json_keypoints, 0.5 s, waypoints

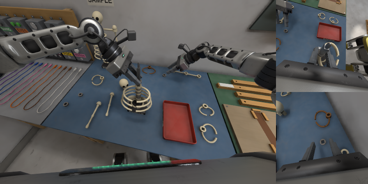R 601 -249 63, 25 59 -77, 92 -39 0, 46. L 383 -23 204, -18 -62 -76, -96 27 0, 25. Base. Head -4 53. Camera 114 -5 471, 60 -4 -80, -7 -100 0
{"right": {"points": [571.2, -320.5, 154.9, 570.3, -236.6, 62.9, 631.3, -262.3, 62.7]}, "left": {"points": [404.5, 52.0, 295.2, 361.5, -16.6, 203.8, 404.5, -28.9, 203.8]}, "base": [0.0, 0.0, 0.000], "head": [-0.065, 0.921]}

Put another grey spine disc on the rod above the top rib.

{"right": {"points": [571.1, -320.5, 154.9, 570.2, -236.6, 63.0, 631.2, -262.3, 62.8]}, "left": {"points": [403.9, 51.7, 277.8, 351.8, -14.1, 186.1, 414.1, -31.5, 186.0]}, "base": [0.0, 0.1, 0.000], "head": [-0.065, 0.920]}
